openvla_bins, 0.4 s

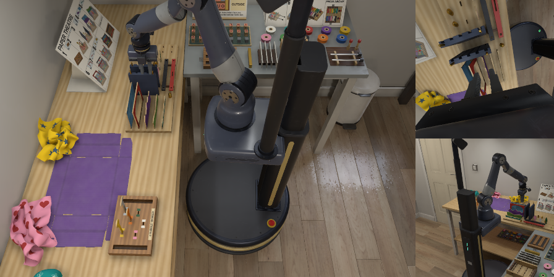R -256 -283 1497, -1 57 82, 100 2 -1, 22. Base. Camera 1293, 0 -56 -83

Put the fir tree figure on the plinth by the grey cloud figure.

136 58 187 128 128 128 51 128 128 128
